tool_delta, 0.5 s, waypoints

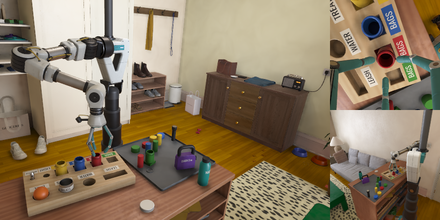R -283 625 1031, 1 100 1, 35 -1 94, 53, tips 0 -32 199, 30 18 199, -27 17 199. Base. Camera 738, 3 35 94, 100 -8 0

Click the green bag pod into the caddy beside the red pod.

R350626485501501492502t500497500i499500501m499501500 B500500500
